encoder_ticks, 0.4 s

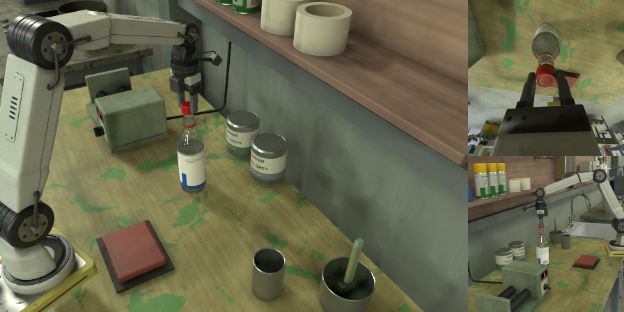R joints -4 20 89 0 71 4, 578 33 275, 0 0 -100, 0 -100 0, 33. Camera -42 -631 799, 61 51 -61, 64 -77 1
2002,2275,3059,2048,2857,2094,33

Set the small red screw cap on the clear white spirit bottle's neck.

2003,2287,3079,2048,2827,2093,23
